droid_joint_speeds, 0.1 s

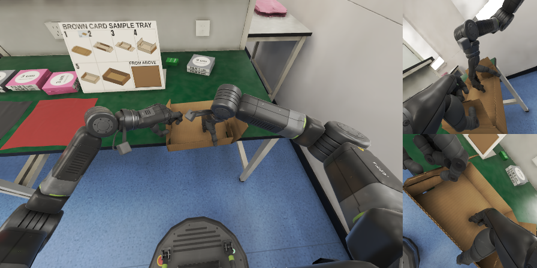R joints 72 32 -70 105 53 -88 52, 484 -84 32, -28 -7 -96, 93 24 -29, 86, tips 14 -2 125, 21 96 127, 4 101 124, -12 98 122, -28 99 105. L joints 39 33 -30 113 73 -59 -25, 484 51 98, 18 -41 -89, -37 81 -45, 20, tips 17 -22 106, 17 -71 108, 6 -44 74, -10 -40 66, -22 -39 60. Torso joints 187. Base. Head -6 46. Camera 147 -7 529, 57 -7 -82, -10 -99 2

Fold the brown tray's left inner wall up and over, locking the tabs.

[0.00, 0.00, 0.00, 0.00, 0.00, 0.00, 0.00, 0.17, 0.000, 0.000, 0.000, 0.000, 0.000, 0.000, 0.000, 0.000, 0.000, 0.000, 0.000, 0.000, 0.000, 0.000, 0.000, 0.08, -0.06, -0.10, -0.02, -0.14, -0.10, 0.14, 0.81, -0.002, -0.015, 0.006, 0.000, 0.000, 0.000, 0.000, 0.000, 0.000, 0.000, 0.000, 0.000, 0.000, 0.000, 0.000, 0.000, 0.000, 0.000, 0.00, 0.00, 0.00]
